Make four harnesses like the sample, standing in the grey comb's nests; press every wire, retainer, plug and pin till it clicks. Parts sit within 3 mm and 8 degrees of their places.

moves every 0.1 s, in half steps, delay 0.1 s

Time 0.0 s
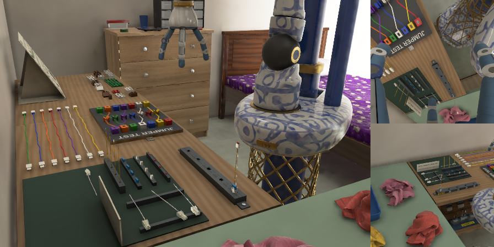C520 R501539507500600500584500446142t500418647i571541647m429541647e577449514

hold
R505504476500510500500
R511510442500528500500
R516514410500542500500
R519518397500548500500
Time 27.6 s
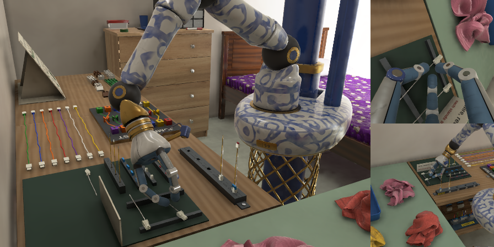C520 R494593402544571445453466419013t500485647i513507646m488507647e511490470

hold
R500500500
hold
hold
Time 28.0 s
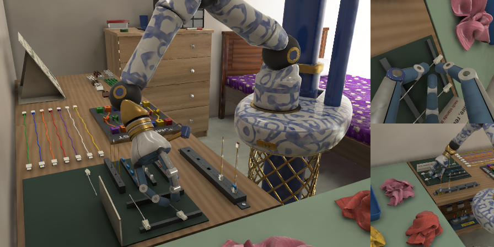C520 R494593402543571445453465419013t500485647i513507646m488507647e511490471

hold
R502516500498500500500
R501528498498498499500t500504500i498499501m503498500
R501522498t500506500i496498501m505497500
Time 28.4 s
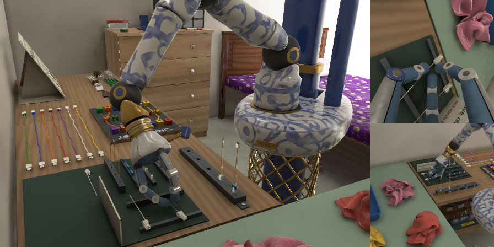C520 R494594402543571444453465419013t500485647i513507646m488507647e510490470

R500508500t500506500i496498500
Rt500506499i494497499m505497499
Rt500506499i494497499m505497499
Rt500501500i495497500m501499500
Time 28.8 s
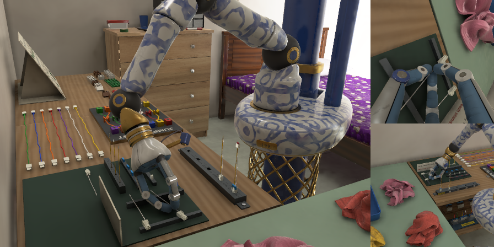C520 R494597401544570444454465419003t500492647i509505647m492505647e509493470

Rt500503499i497498498m504497498
Rt500504497i496497496m506496496
R500498500
R500490500i497498498
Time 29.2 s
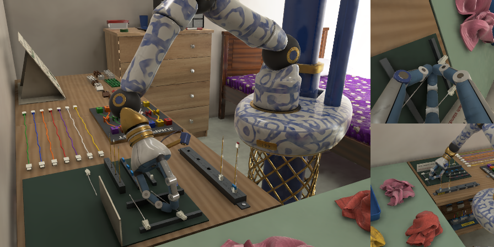C520 R494597401544570444454465419000t500492647i507504647m493504647e509493470

R500480500i498499499m504496497
R502474500
R500474500
R500484500t500503499i499500500
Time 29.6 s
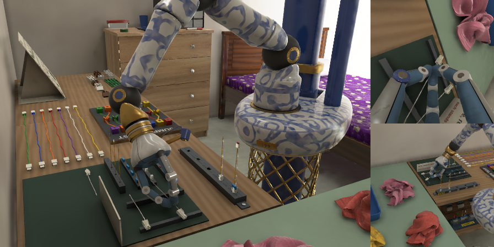C520 R494593401544570444454465419000t500493646i505503645m494505647e510490471

hold
hold
Rt500504498m503495498
R500496500500502500500
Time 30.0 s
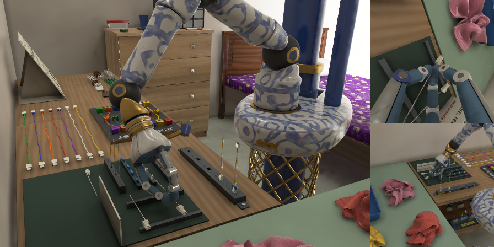C520 R494592401544570444454465419000t500493647i506503646m494505647e511489471

R504482509508510498500
R510468518519520495500
R519472528531530493500
R520482534537538491500i500501500m504495497
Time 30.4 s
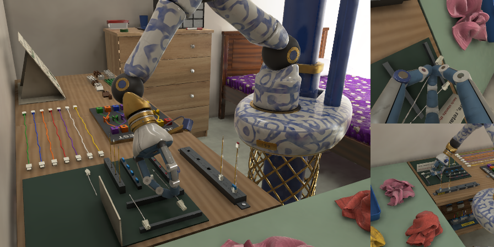C520 R495588403541573446447471420000t500493647i505503646m493504647e514484471

R521488536539542491500
R521490536541542492500
R523490536541540492500
R523490536541540490500
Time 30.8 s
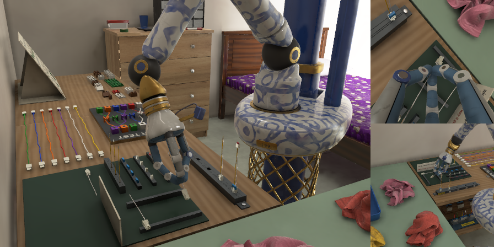C520 R499586411532584457424495435000t500493647i506504646m493504647e526474469

R521490536541542490500
R520490534543542490500i500499500
R520492534541542490500m505497497
R520492534541542490500i498497499m505499498
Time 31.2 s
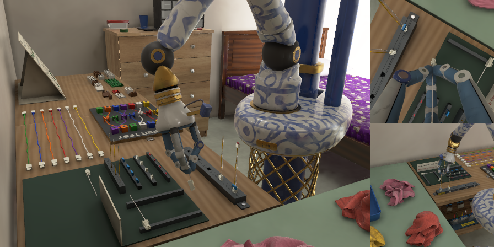C520 R504584419528593474409517462000t500494646i507505646m493501646e536469465

R521490536541540490500i497497498m505500498
R520492534543540490500
R520492534543542490500m504501498
R520492534541542492500
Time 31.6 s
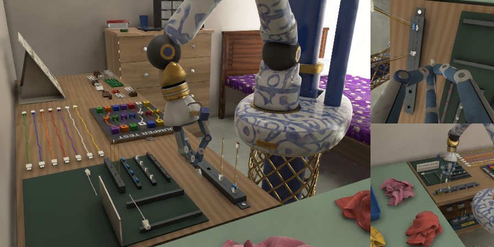C520 R508582427529595494404529498000t500494646i508504647m494502646e543468461

R521492536541542492500
R519494537541542490500e513518468
R519494537541540490500
R518498535539538491500
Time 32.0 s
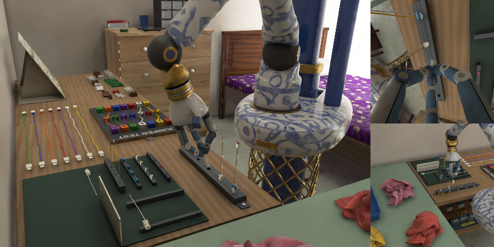C520 R513581435536592511412530535000t500494646i508504647m494502646e546471455

R517518527529530493500
R512534518518518496500
R508528508508508498500t500501499i495497497m504501498
hold
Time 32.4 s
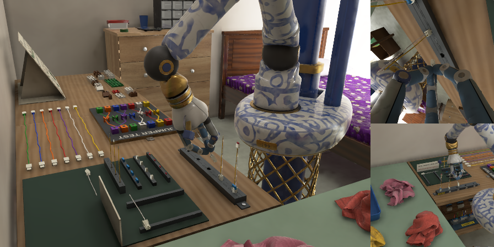C520 R516583441545587522423524560000t500495646i508504647m494502646e546476450

hold
Ri496498498
Rm505500499
R502498501494500510500
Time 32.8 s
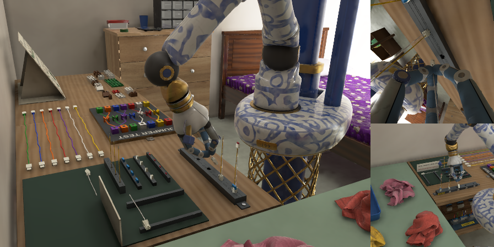C520 R517585442545586522424524561000t500494646i507504646m494504646e545476449

R503494503490500519500i496497498
R505492503489500525500
R504494501489500525500
R504496501487500526500
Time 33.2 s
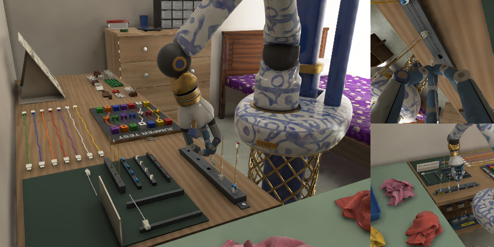C520 R517584442533593517421517559000t500494646i507504646m495504646e550471453

R505496503487500526500m504499498
R505496503489500523500
R505498503490500521500
R505500503490500521500
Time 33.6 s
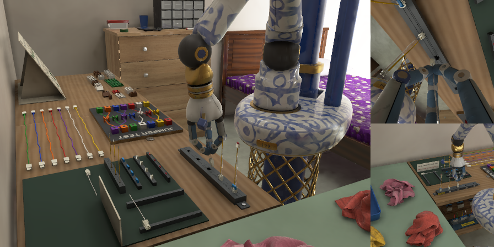C520 R518584442516598509419508558000t500494646i507504646m495504646e558464460

R505500503490500521500t500501500i495498497
R504500501490500521500
R502502501490500521500
R502502501
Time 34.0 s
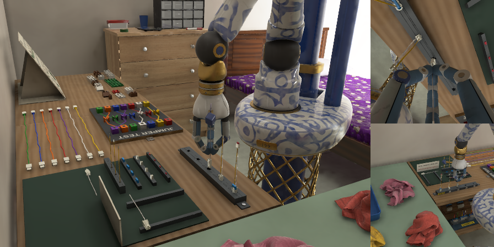C520 R518584442501600502419500558000t500493646i507503646m495504646e563460465

R500500502497500505500
hold
R500500500t500503499i496499499m503498498
hold
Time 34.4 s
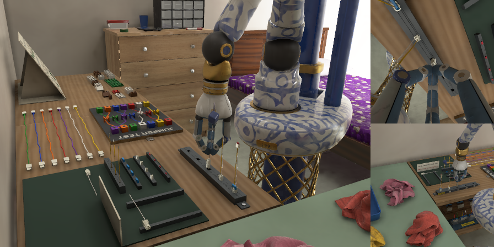C520 R518585443497600499419498558000t500493647i507503646m495504646e564458467

R500500498504504493500
R498500499506506488500
R498500499504504491500
hold
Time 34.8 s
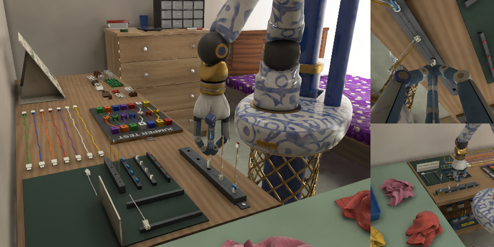C520 R518585442502600502420501560000t500493647i507504647m494504646e563459465

hold
hold
R498502500
hold
R498502500
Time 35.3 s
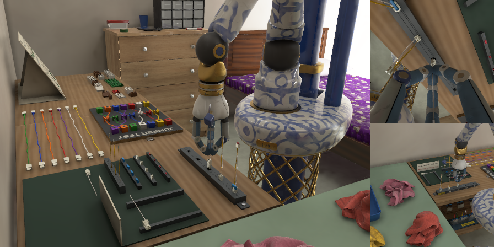C520 R518585442503600502420501560000t500493647i507504647m494504646e563460465

hold
R500504500
R500506500i496498497m503497498
hold
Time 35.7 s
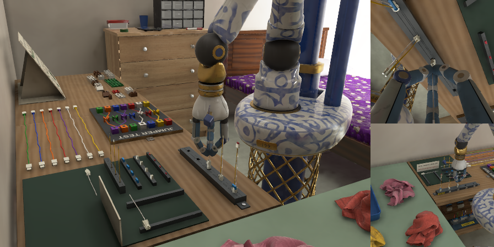C520 R518586442503600502420501560000t500493647i507504647m494504646e562460464

R500502500
hold
hold
R500502500
R500506500
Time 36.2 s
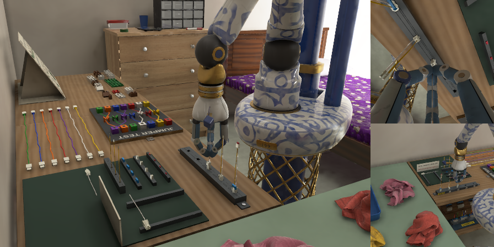C520 R518586442503600502420501560000t500493647i506504646m494503646e562460464

R500510500
R500510500t500502499i498498499m502499499
Rt500501500i499499500m501500500
Rt500499500i500501500m499500500
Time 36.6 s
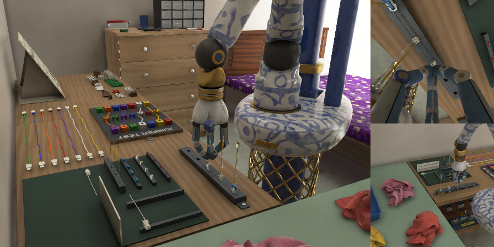C520 R518588442503600502420501560000t500493647i507504646m494504646e561461463

Rt500498500i501501500m499500500
Rt500498500i502501500m498501500
Rt500497500i502501500m498501500
Rt500494500i505503500m495503500
